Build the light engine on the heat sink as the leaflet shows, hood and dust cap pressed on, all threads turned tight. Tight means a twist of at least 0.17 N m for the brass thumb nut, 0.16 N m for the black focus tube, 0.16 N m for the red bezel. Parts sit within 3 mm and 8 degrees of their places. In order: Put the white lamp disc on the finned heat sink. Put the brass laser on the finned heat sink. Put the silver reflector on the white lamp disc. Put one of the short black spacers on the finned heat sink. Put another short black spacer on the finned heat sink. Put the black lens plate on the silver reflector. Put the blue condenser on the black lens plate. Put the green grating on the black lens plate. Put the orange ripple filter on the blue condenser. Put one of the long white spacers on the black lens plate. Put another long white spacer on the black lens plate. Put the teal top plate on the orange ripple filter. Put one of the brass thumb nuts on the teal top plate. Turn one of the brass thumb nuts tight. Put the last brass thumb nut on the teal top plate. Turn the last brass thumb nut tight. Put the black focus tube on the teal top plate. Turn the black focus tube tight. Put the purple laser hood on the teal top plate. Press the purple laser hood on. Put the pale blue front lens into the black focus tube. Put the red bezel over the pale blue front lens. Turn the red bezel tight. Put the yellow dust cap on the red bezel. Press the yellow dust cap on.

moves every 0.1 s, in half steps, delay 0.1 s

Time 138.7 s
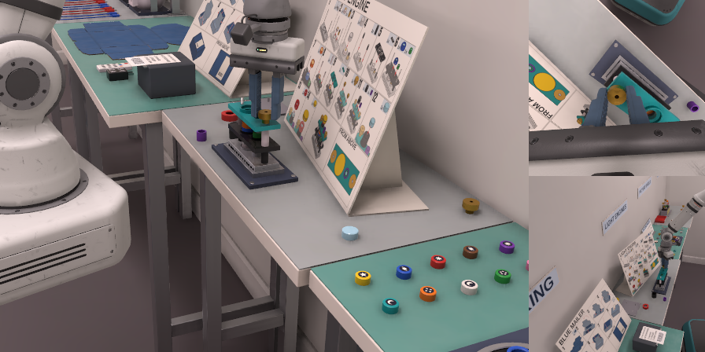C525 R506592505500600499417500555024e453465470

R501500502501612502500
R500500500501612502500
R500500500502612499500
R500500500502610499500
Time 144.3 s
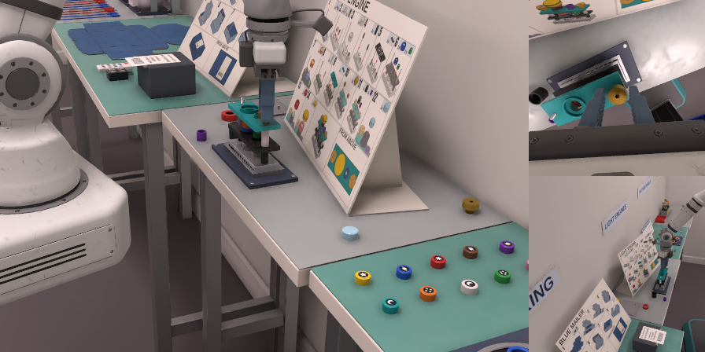C525 R506592505500600500526500404032e453465470

hold
hold
R500500500500500500488
hold
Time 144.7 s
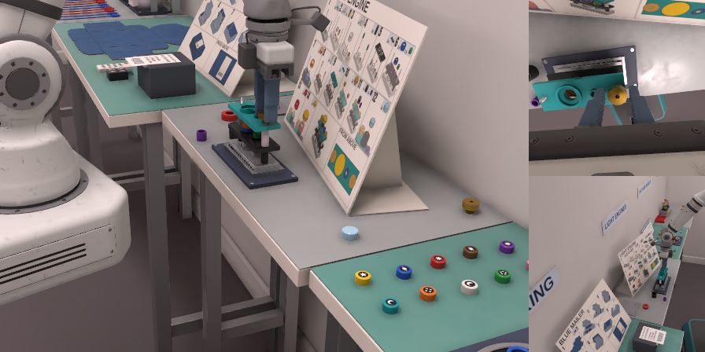C525 R506592505500600500536500407032e453465470

hold
hold
hold
hold
R500500500500508500495
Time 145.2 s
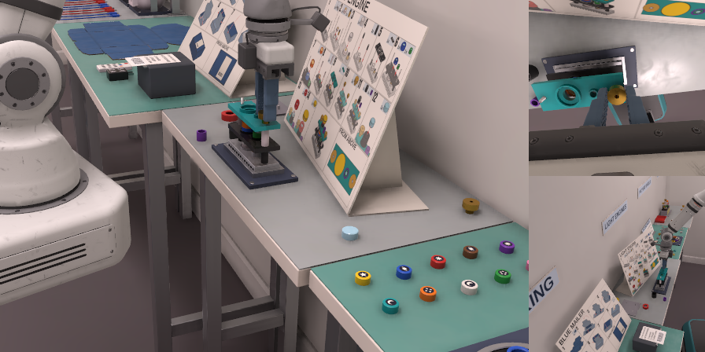C525 R506592505500600500536500407024e453465470

R500500500500546500500
R500500500500588500500
R500500500500608500500
R500500500500610500500
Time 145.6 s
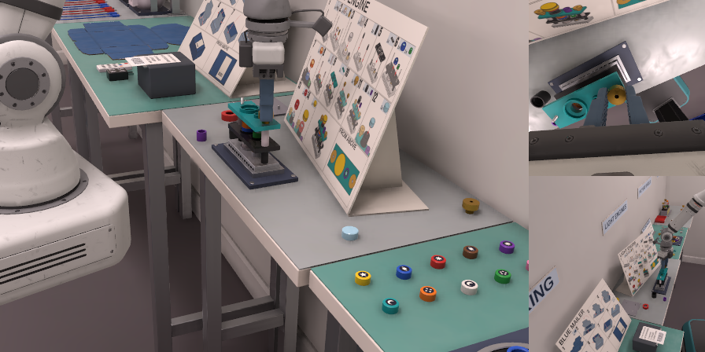C525 R506592505500600500482500402023e453465470

R500500500500610500500
R500500500501606502500
R500500500501582502500
R500500500500554500500
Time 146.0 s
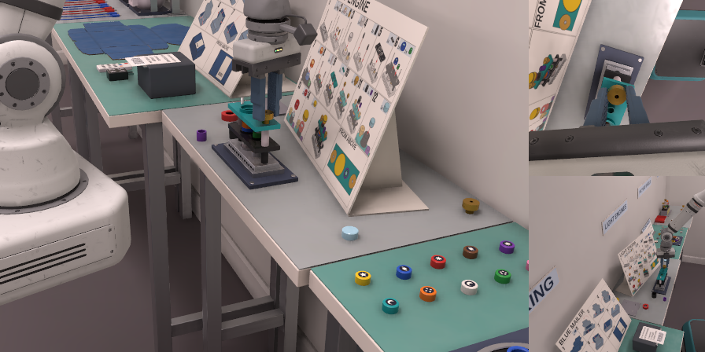C525 R506592505500600500421500439023e453465470

R500500500500540500500
R500500500500536500500
R500500500500536500500
R500500500500542500500
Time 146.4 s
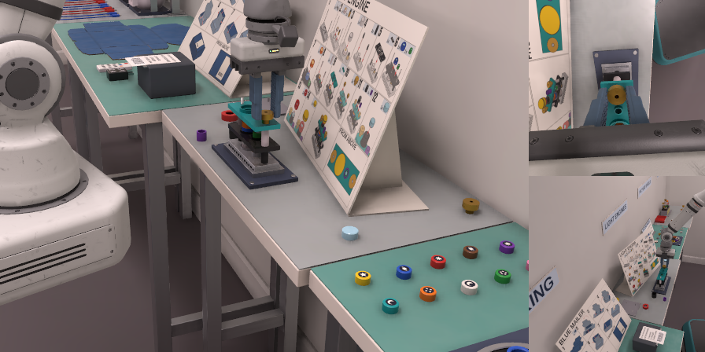C525 R506592505500600500407500464023e453465470

R500500500500568500500
R500500500500594500500
R500500500500608500500
R500500500500612500500
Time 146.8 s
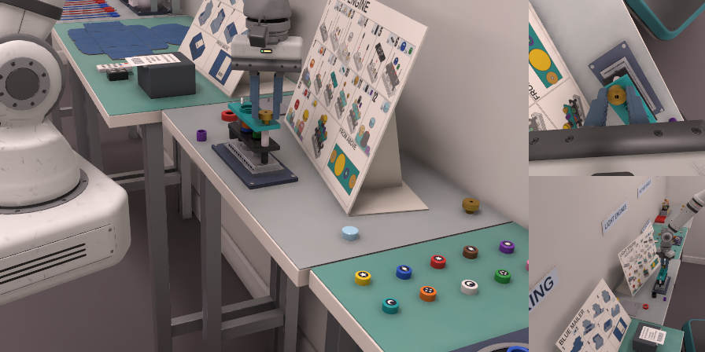C525 R506592505500600500404500527023e453465470

R500500500500612500500
R500500500500610500500
R500500500502610499500
R500500500502612499500
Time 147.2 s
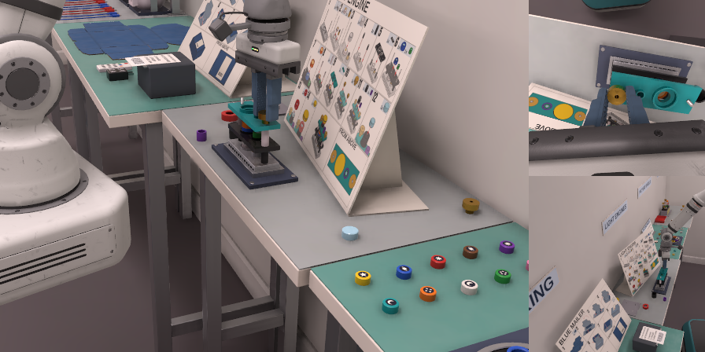C525 R506592505500600500455500589023e453465470

R500500500501612502500
R500500500501612502500
R500500500500612500500
R500500500500610500500
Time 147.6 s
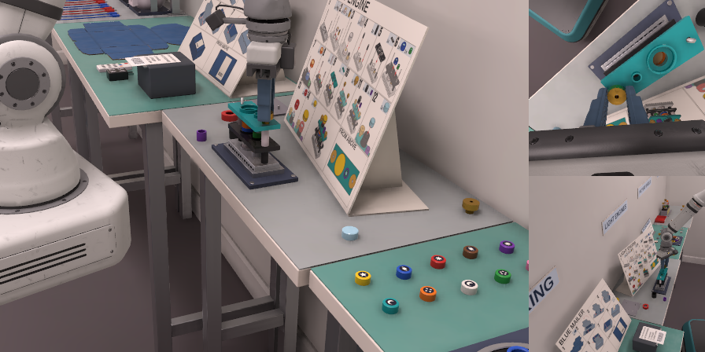C525 R506592505500600500537500593023e453465470

R500500500502610499500
R500500500502612499500
R500500500500612500500
R500500500500612500500
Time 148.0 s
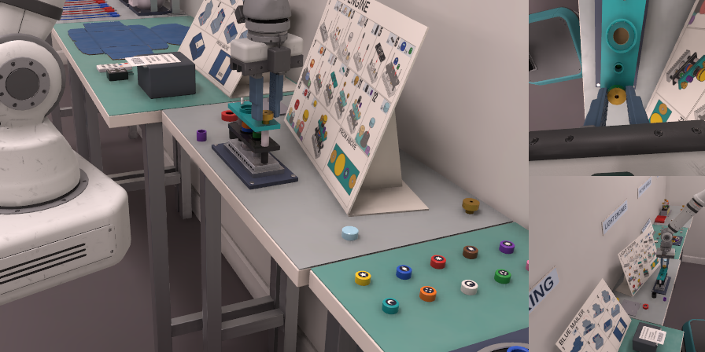C525 R506592505500600500594500535023e453465470

R500500500500612500500
R500500500500606500500
R500500500500580500500
R500500500502552499500
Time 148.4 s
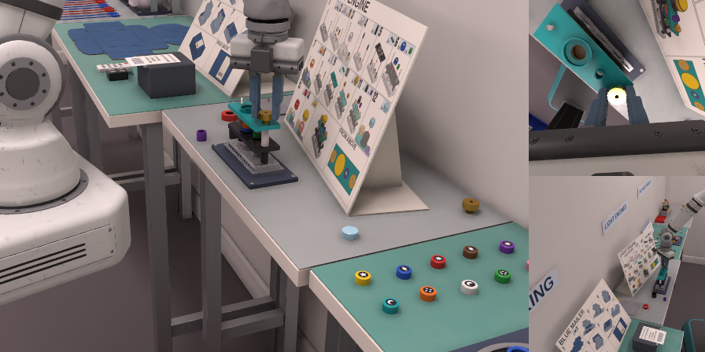C525 R506592505500600500593500463023e453465470

R500500500502540499500
R500500500500538500500
R500500500500536500500
R500500500500534500500
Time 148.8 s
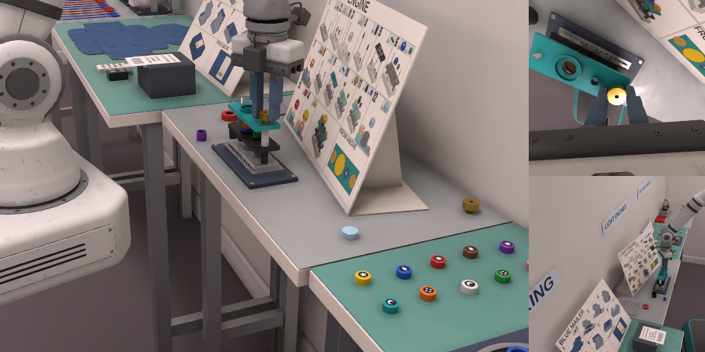C525 R506592505500600500578500438023e453465470

R500500500500520500500
hold
hold
R500500500500500500510
R500500500500500500509
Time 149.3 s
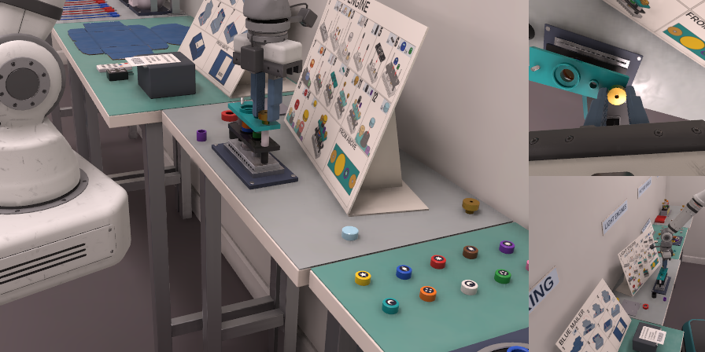C525 R506592505500600500572500431023e453465470

hold
hold
R500500500500494500500
R500500500500454500500
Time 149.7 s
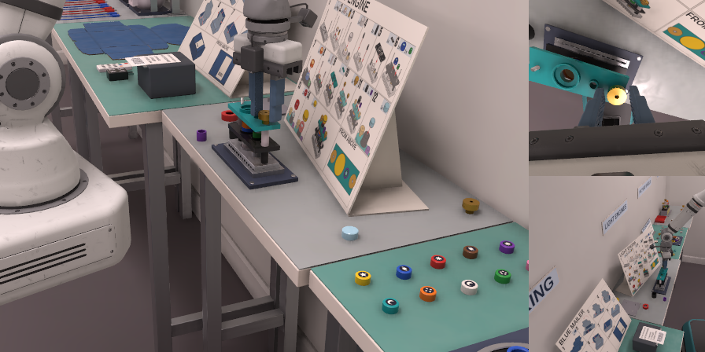C525 R506592505500600500573500431032e453465470

R500500500500412500500
R500500500500392500500
R500498500500390500500
R500498500500390500500
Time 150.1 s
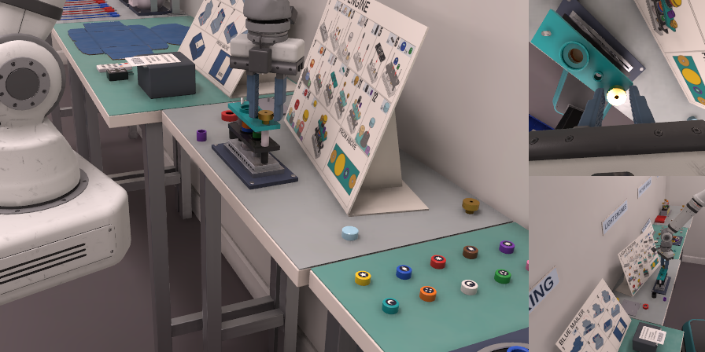C525 R506593505500600500599500489032e453465470

R500500500500388500500
R500500500500388500500
R500500500499388498500
R500500500499388498500
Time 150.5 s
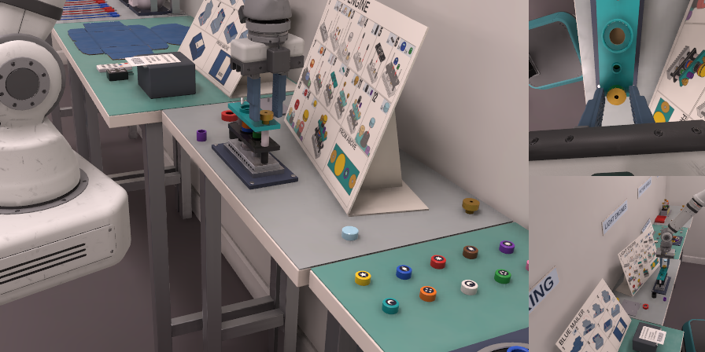C525 R506592505500600500575500566032e453465470

R499500498498390501500
R500500500498390501500
R500500500500388500500
R500498500500388500500
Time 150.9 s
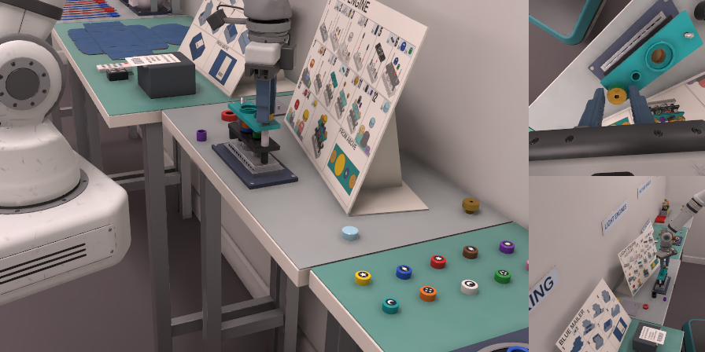C525 R506592505500600500502500600032e453465470

R500498500500390500500
R500500500500390500500
R500500500500388500500
R500500500499388498500
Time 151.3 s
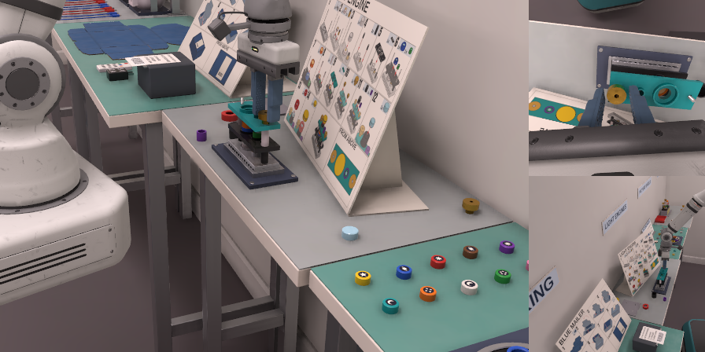C525 R506592505500600500427500568032e453465470

R500500500499388498500
R500500500500388500500
R500500500500390500500
R500500500500390500500
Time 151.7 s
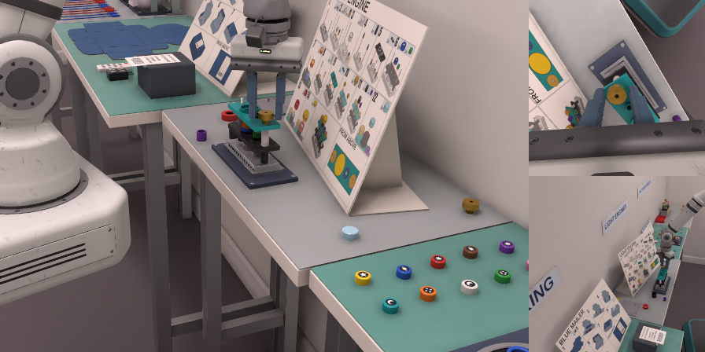C525 R506592505500600500400500491032e453465470

R499498498500388500500
R500498500500388500500
R500500500499388498500
R500500500499390498500
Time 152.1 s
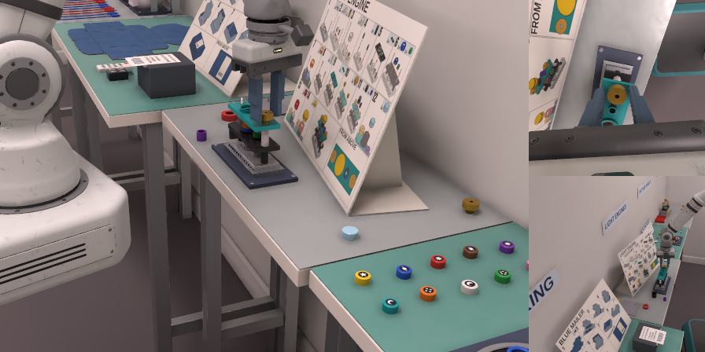C525 R506592505500600500440500420032e453465470

R500500500500390500500
R500500500500388500500
R500500500500396500500
R500498500500436500500
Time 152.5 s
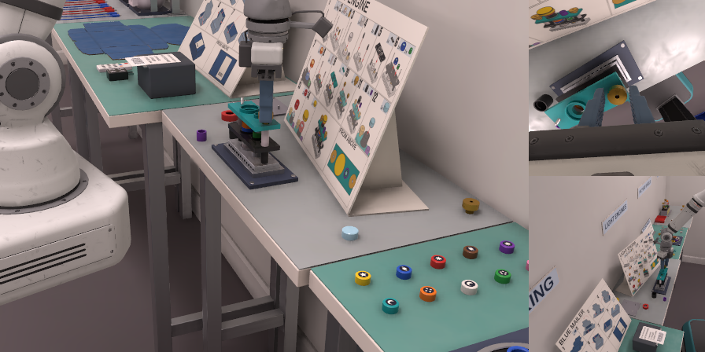C525 R506592505500600500518500402032e453465470

R500498500500476500500
hold
R500500500500500500488
hold
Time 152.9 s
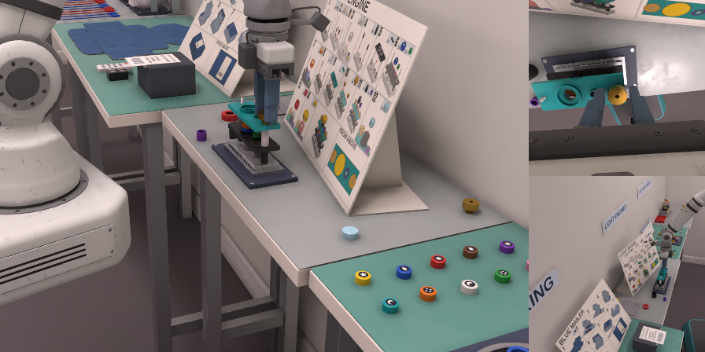C525 R506592505500600500537500407032e453465470

hold
hold
R500500500500508500493
R500500500500548500500
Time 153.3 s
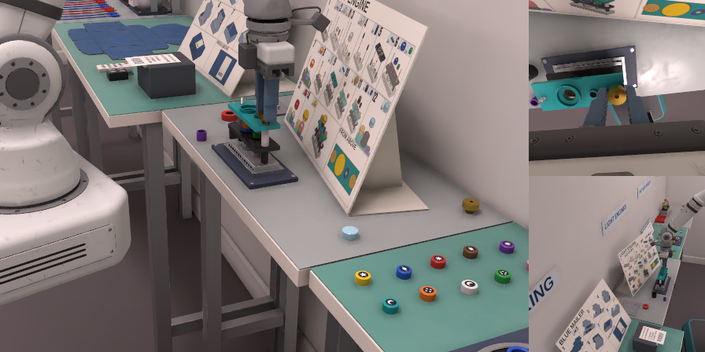C525 R506592505500600500536500407024e453465470

R500500500500588500500
R500500500500606500500
R500502500500610500500
R498502501500612500500
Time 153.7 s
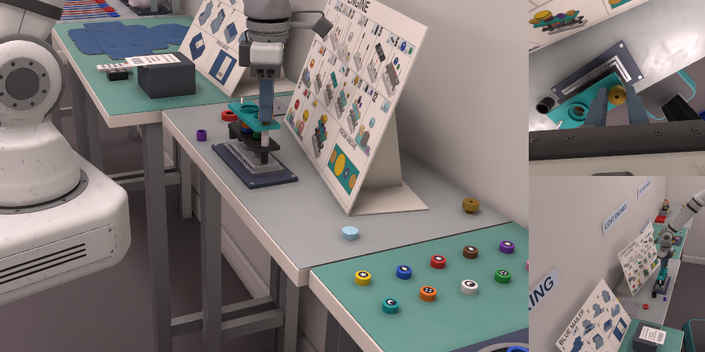C525 R506592505500600500473500404024e453465470

R498502501500612500500
R498502501500612500500
R498502501502612499500
R498502501503612501500
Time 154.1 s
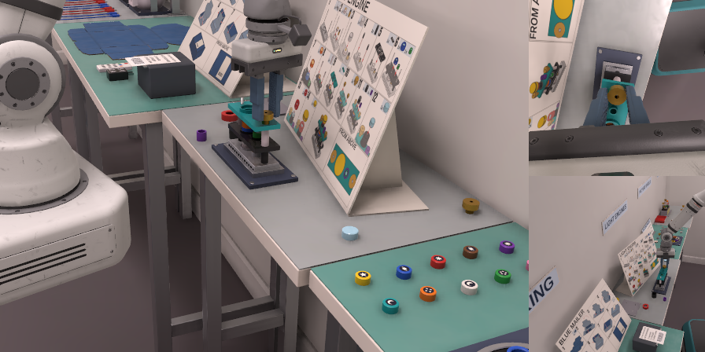C525 R506592505500600499410500456024e453465470

R501502502501610502500
R501500502501610502500
R500502500500612500500
R500502500500612500500
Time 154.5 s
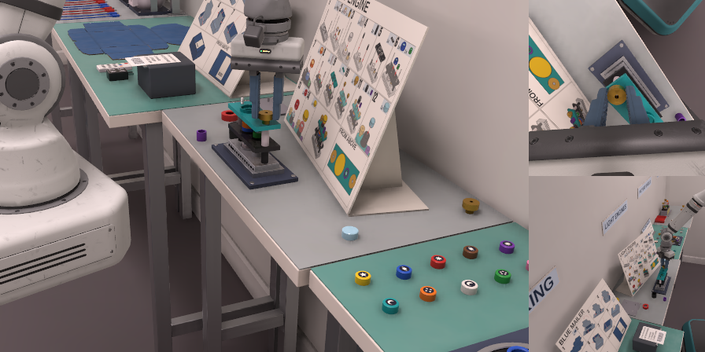C525 R506592505500600500407500537024e453465470

R500500500500612500500
R500500500500612500500
R500500500500610500500
R500500500503610501500
